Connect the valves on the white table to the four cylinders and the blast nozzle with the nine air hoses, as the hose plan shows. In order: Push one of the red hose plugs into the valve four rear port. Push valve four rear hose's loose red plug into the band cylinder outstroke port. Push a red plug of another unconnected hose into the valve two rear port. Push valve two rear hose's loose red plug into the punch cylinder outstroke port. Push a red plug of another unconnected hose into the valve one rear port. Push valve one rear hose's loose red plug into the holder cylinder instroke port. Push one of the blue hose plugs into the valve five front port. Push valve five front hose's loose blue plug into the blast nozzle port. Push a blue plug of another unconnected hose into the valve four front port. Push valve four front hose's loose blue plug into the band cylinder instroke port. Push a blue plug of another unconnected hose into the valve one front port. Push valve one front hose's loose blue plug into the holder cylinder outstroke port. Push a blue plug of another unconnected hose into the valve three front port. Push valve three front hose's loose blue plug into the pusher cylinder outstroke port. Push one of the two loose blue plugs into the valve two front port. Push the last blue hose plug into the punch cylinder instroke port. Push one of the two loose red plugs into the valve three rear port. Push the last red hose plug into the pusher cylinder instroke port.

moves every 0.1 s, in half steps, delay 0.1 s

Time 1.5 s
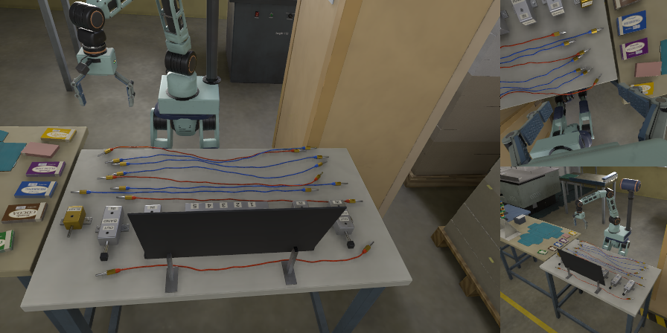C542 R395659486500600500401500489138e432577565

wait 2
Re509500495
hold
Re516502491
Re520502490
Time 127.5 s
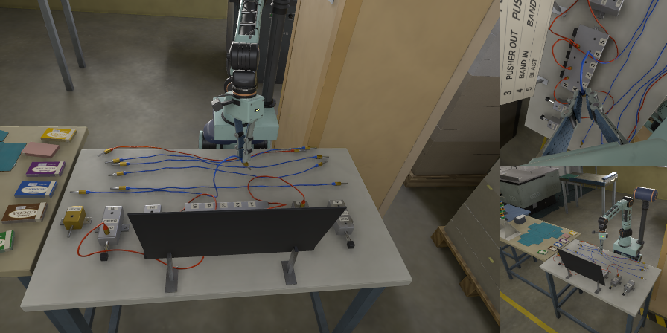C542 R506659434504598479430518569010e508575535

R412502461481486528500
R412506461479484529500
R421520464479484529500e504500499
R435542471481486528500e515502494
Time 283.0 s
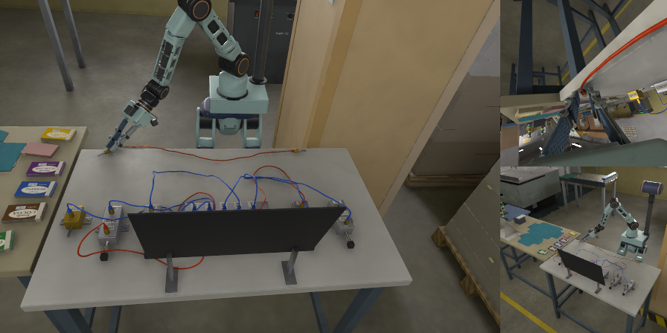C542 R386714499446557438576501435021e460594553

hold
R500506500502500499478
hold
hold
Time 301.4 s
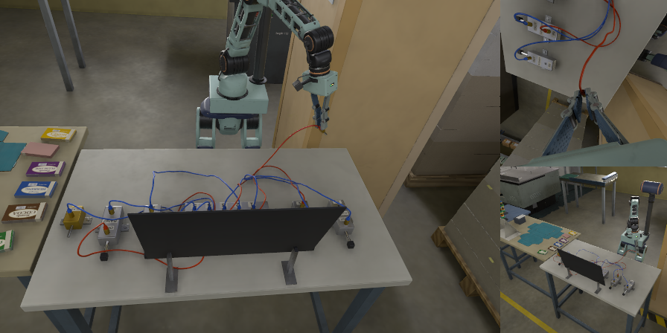C542 R575659481522597490434522572010e514582563

R537500419477482523500
R539500418476482526500
R539500418476482526500
R538502421478482525500
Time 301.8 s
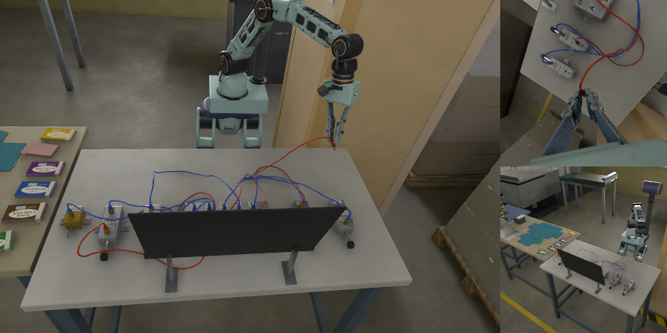C542 R583659463505597477421518559010e527593551

R536502421477482523500
R532512429476482524500
R525530443476482526500
R520554455479482523500
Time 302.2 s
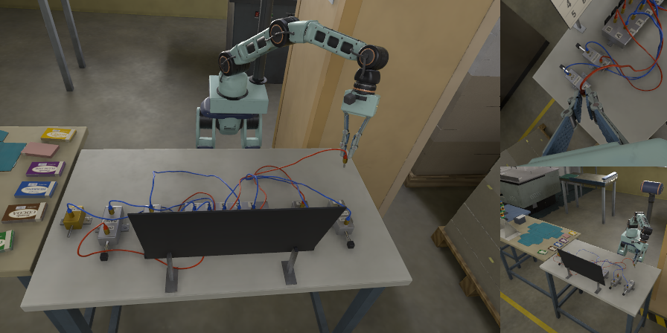C542 R589660448493593464412512547010e541608541

R520578461483484519500
R513588473485488515500
R507588488489492512500
R501572498493494506500
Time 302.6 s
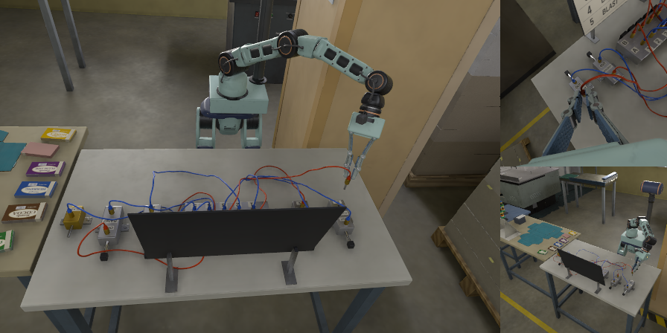C542 R594676438482584449406501534010e549616541

R498558501497496503500
R498536501499498502500
R501516502
R501504502500500500500
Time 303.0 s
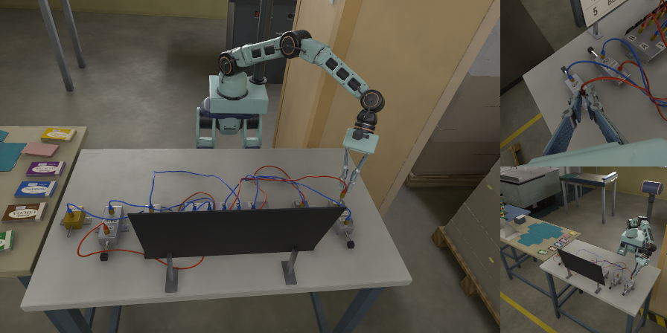C542 R594688438481581445405498531010e551617542

hold
hold
R500502500
R500506500499500498500
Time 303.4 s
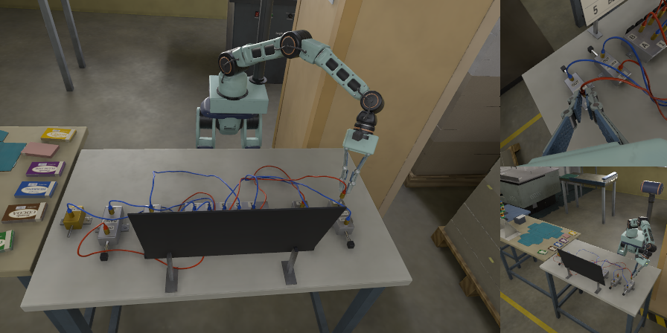C542 R594689438481581445405498531010e551617542

R500508500
R500508500498500499500
R502510499
R500510500
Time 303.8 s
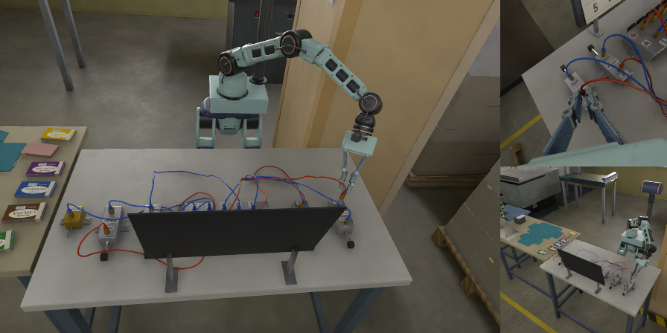C542 R594691438482581444405500531010e551616543

R499512498
R500512500
R500516500
R498522501
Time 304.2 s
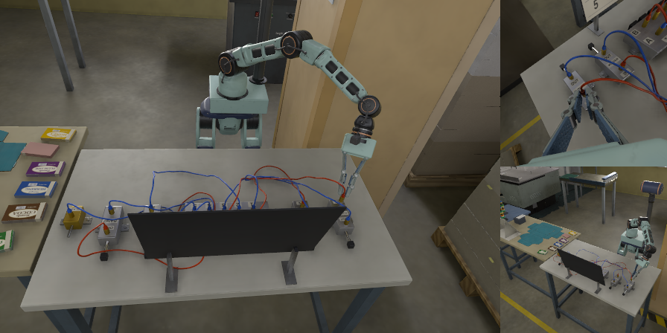C542 R594693438482581444405500531010e551617543

R500524500
R501528502
R501534502
R501534502
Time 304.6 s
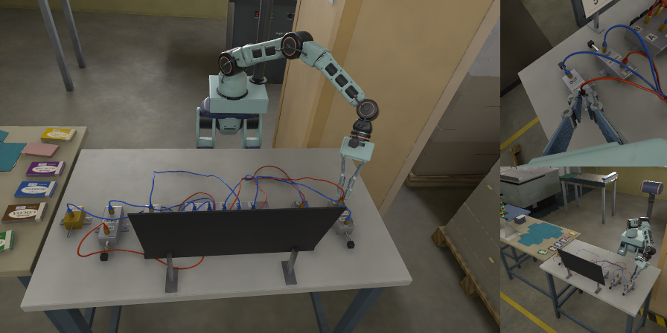C542 R594697438482580443405500531010e552618542

R501542502
R500550500
R500558500
R500556500
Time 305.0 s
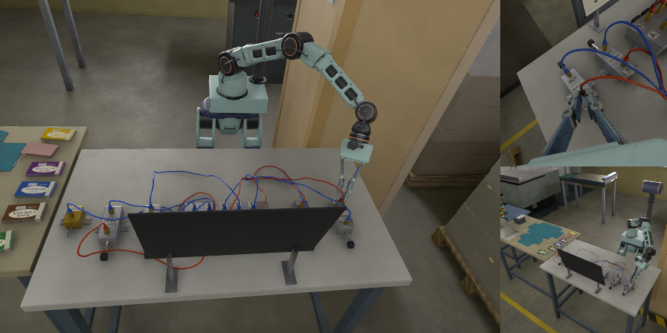C542 R594699438482579442405501531010e553619543

R499554502
R501558502
R501560502
R501556502
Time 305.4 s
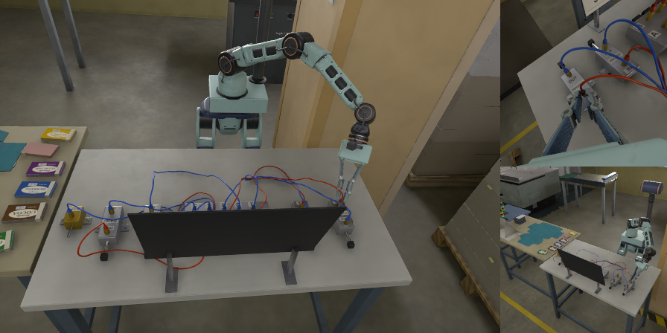C542 R594700438482578440405502531010e554619543

R499538502
R499518502
R499504502
R499494502
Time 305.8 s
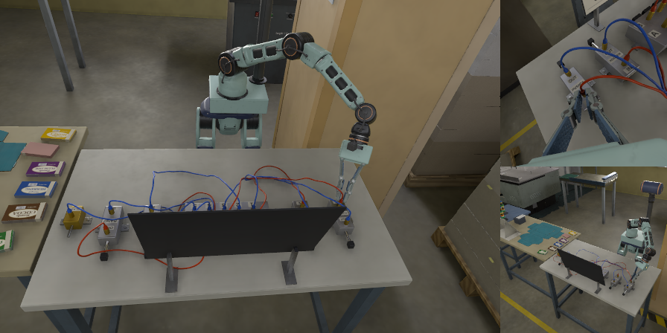C542 R594700438482580442405500531010e553619543

R499492502
hold
hold
R499498502
hold
